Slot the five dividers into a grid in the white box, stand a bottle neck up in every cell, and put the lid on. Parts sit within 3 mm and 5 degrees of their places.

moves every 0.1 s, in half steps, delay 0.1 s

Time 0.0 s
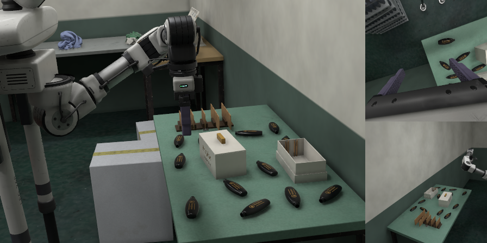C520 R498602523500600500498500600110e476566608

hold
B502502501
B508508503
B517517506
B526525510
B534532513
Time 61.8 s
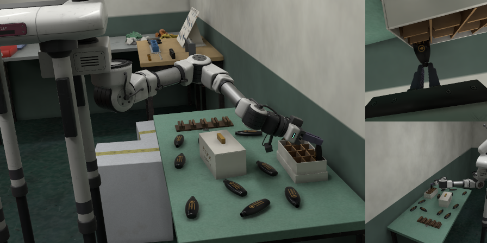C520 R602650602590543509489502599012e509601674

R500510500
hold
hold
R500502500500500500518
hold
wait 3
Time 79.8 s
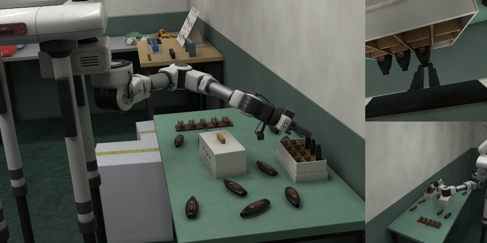C520 R600652626586551509489501599012e491611690

hold
hold
hold
hold
hold
R496490499
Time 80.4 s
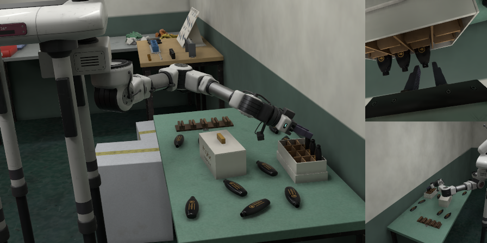C520 R600652626586551509489501599030e491611690

R490476498
R483462495496494501500
R476458488487486508500
R474472472471470518500
R478494458457450526500e556522456
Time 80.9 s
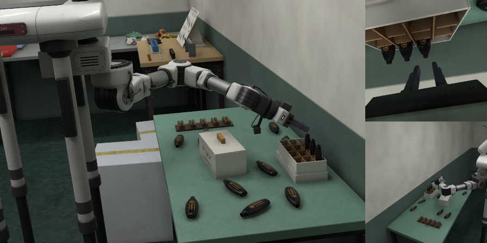C520 R596645625583554511482506598030e491607690

R482512447451434531500e578536433
R481520444451424531500
R479518444457416526500
R477516444464412523500e578496405
R477516442471410520500e572454404
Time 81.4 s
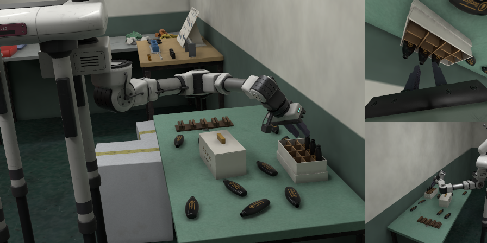C520 R590647611555579528426530560030e508614674

R479514444479406517500
R477512444486404512500
R475512443494404509500
R477510444500404500500e536368388
R479510442504406490500e523338392
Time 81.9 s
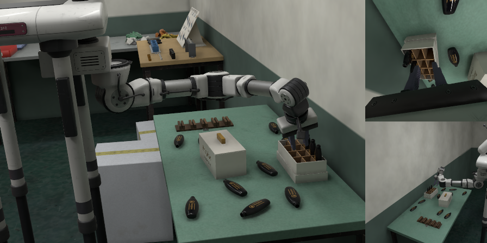C520 R584651597514589544404524482030e524610648

R484500447504400474500e511358394
R486504439500406464500e508438410
R489510440499416457500e506484440
R489510440499418453500
R489510440502418452500
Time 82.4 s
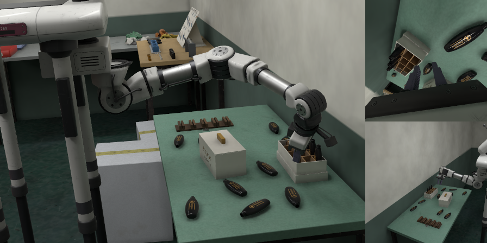C520 R580653582499587550453543423030e528586625

R488510437502416452500e501494443
R489510440500416451500e499488441
R489508440500418451500
R489510440502418452500
R488510437502416452500
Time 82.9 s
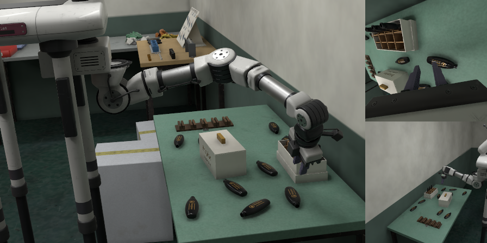C520 R577655566499587550534547419030e528586611

R489510442501420454500
R490508448500430460500
R491510454500436464500
R493514454500438464500
R493522456499442465500
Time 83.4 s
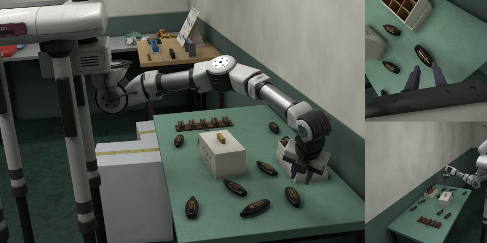C520 R575658552498587550589524461030e527589598

R492526460501448470500
R493532467500456474500
R494536473501464480500
R497532483500476486500
hold
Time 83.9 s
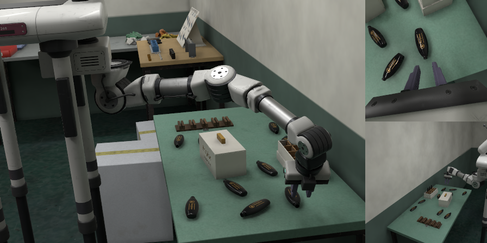C520 R573666544498586550600502499030e526594589

hold
hold
R500500500500500500500
R500504502
R498518512
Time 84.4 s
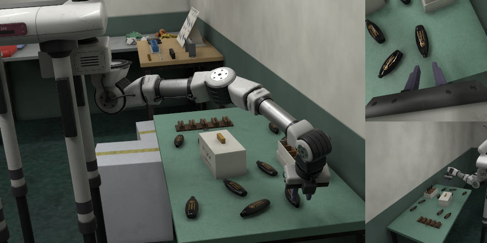C520 R573667543499587550600500502030e525595588

R498534524
R499548532
R499550530
R500542524
R499528516498502500470
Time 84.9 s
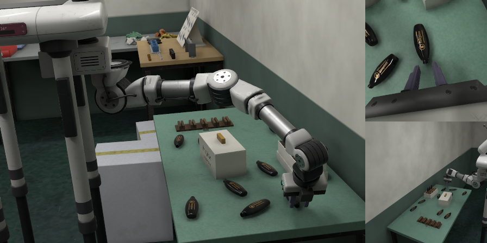C520 R573676549499587550600500502030e527598593

R500514510
R499504504500500500500
hold
hold
hold
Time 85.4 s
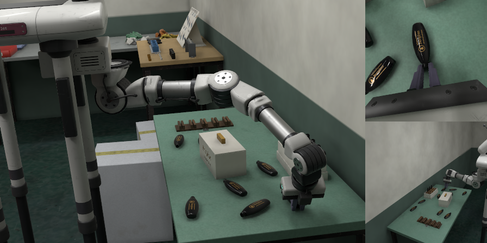C520 R573679551499587550600500501013e528599595

R500496500
R500482500
R500466502500502502500
R501454508499512506500
R499450518498528512500
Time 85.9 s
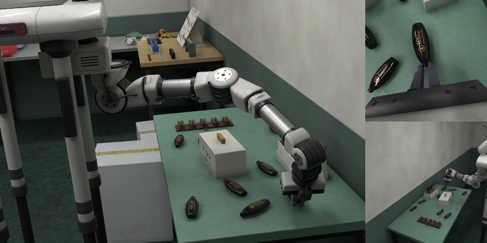C520 R573675551499587550600501500012e528597595

R501454533495552519500
R501462545494570525500
R502468553495582530500
R502468553497586530500
R502468553501590529500
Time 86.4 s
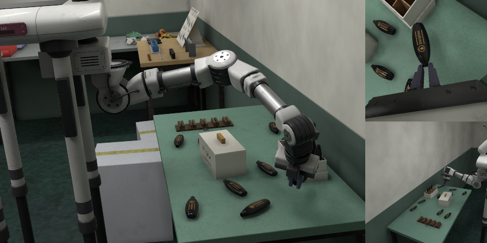C520 R573664561508589544584518448012e528587610

R500468553504590527500
R500468553506590525500
R501466555506588525500
R501468555508590524500e481486582
R501468555511590522500e480496584
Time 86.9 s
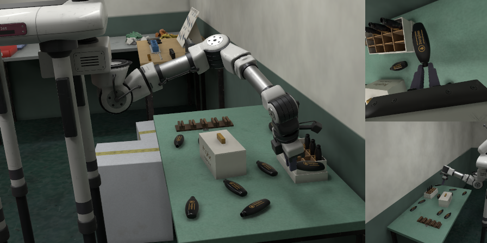C520 R573656574520591537517534407012e525577629

R500468553515590519500e477500581
R502466553518590517500e475504579
R502468553520590517500e470498576
R501468555522590516500e466498576
R502466553524590514500e462498573
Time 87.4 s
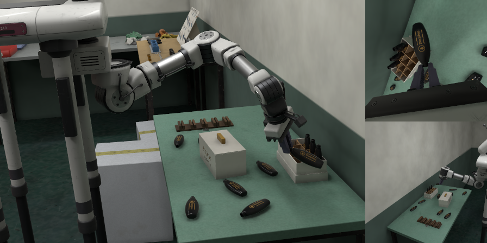C520 R574648588531590529442542430012e519577650

R502466553524590512500e458496570
R502466553527590510500e455494568
R499466555531590509500e455506568
R500466553533588507500e451502563
R502466553534586505500
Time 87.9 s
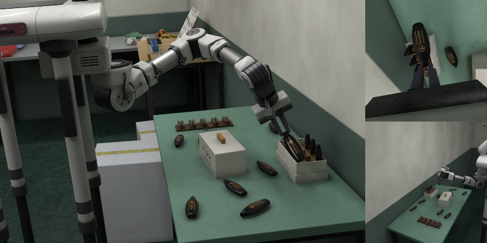C520 R574639602543588521410543503012e508577668

R502466553536586504500e446500558
R502466553538584502500e446512558
R500470549536576500500
R501474545535568499500
R500474540535564499500
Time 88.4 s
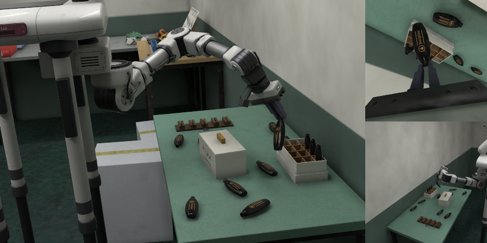C520 R574631615554583513437529572012e494577682

R500476538533560497500
R501476535531554497500e456502531
R501478533529548497500e469528531
R502484527523540498500e476528524
R501490520518528499500e479512517
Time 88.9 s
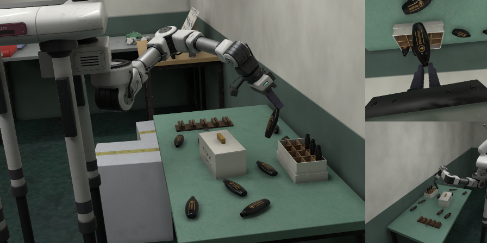C520 R574625624560579508479506598012e483576690

R500494510510516500500e487498506
Re496498501
hold
R500500500
hold
R504500503500500498500
R511500506501500494500
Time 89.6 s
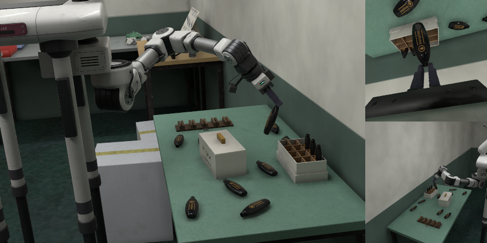C520 R574623626561579506489500599012e480578692

R532504517502500486500
R560506532502500474500
R584510546504500464500
R595514552503500456500
R584526546502500460500
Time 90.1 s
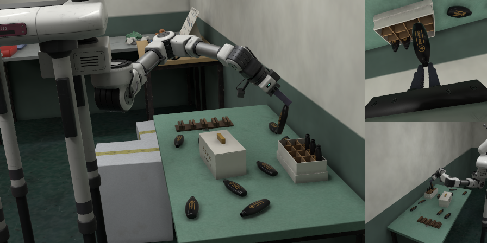C520 R585625632573568508489500599012e480582693

R559542534502500472500
R534554518503500484500
R513562506501500492500
R504564501
R500564500
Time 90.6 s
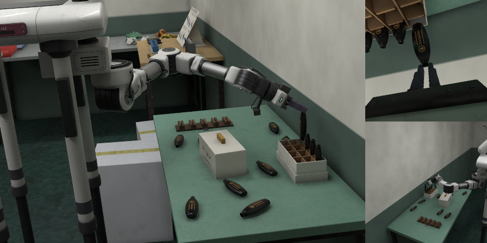C520 R599635639586551509489500599012e482598695

R500560500
R500556500
R500542500
R498528500
R498514500
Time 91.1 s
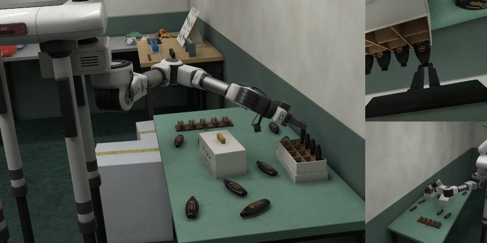C520 R599650639586550509489500599012e483607695

hold
hold
hold
R500500500500500500518
hold
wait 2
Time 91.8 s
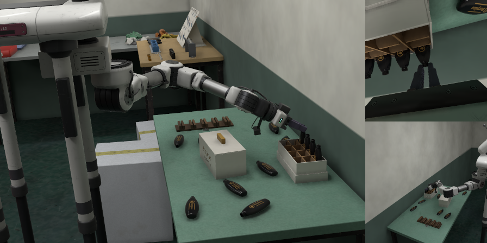C520 R599652639586550509489500599017e483609695

hold
hold
R496492499
R490476498
R480464499493496503500e487484508
R468462497480490509500
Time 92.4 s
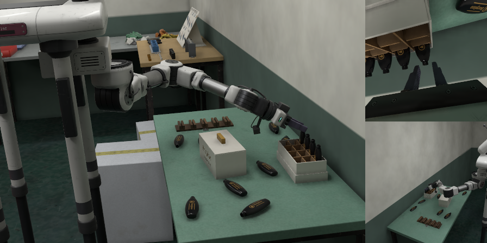C520 R598650639586550509489500599030e482607695

R458482497461482518492
R454508499443472529500
R452530498431462540500
R450536496428454543500
R448536496430448545500
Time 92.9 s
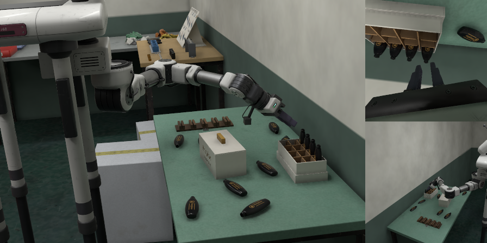C520 R587648638573568502468532589022e477608698

R446536497436444548500
R446536497441442553500
R446534495445440554500
R446532495450436557500e505532493
R444532497456434560500
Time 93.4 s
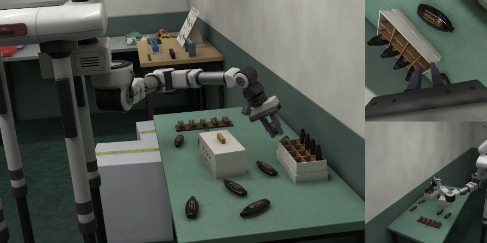C520 R574657637541590486417544536022e476616698

R444532495464434563500
R446530495469436564500
R452524496477444557500
R464518498485456544500
R478512498491472529500
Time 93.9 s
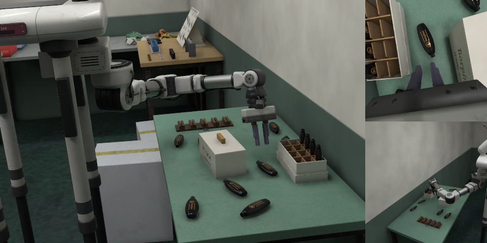C520 R560664636504595469403496475022e478622696

R490506500
hold
hold
R500498500
hold
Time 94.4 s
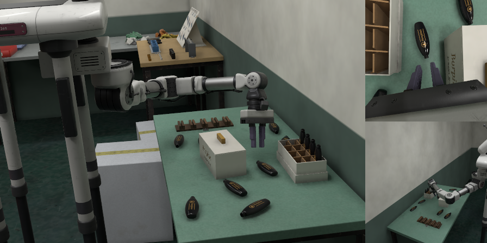C520 R557666636496594465408483464022e478623695

hold
R497520493
R494540487
R495554481500498500500
R497554479
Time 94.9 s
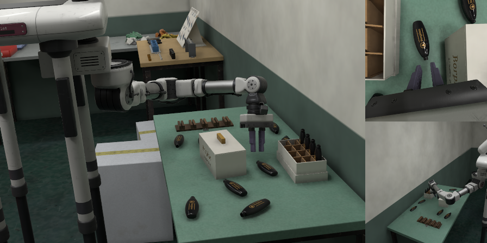C520 R556671634496594465408483464022e478624695

R499544484
R498530488500500500478
R499514496
R500506498
hold
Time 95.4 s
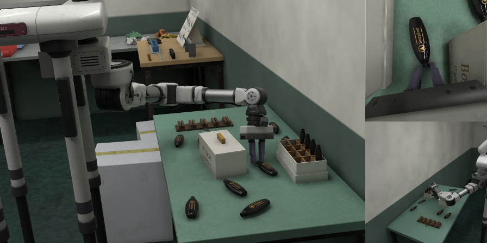C520 R556679631497594465409483463020e478629694

hold
R500500500
R500498500
R500484500
R500464500500502498500
R505446495505510493500
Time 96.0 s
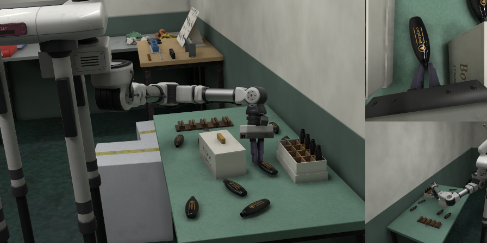C520 R556677631497594465409483463012e478628694

R510436487511522483500
R520432477519540471500e527456496
R529430470529554460500e532450493
R534430465538564455500
R537426461542568456500
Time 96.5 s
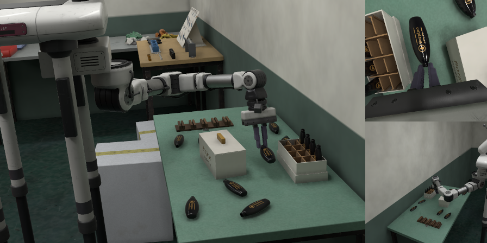C520 R561660626510597480401509492012e483618694

R537426461547570461500
R534424463550568466500
R534424465555566470500
R534422463557564473500
R534422463560562477500
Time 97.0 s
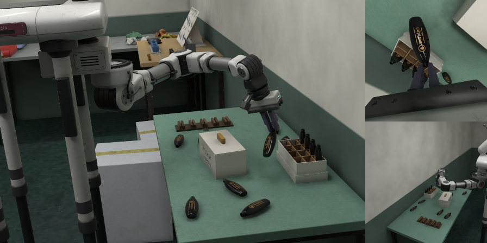C520 R569641617537593508422526557012e494597687

R532426465562558482500
R525440472551544488500
R517458480536530492500
R509478491519514497500
hold
